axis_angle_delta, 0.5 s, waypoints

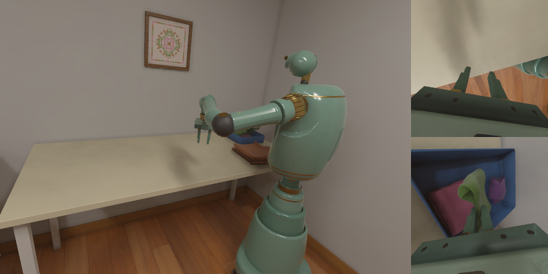R 457 -473 114, 57 -34 -75, 65 -38 66, 9. L 455 269 185, 1 0 -100, -87 -50 -1, 40. Base. Camera -84 1198 564, 47 -83 -31, -85 -52 11

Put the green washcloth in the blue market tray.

right position: -1.9 1.0 -2.4; rotation: -0.50 -0.86 0.04 0.3; gripper: 0.5
left position: 0.0 0.0 0.0
base: 0.0 0.0 0.0
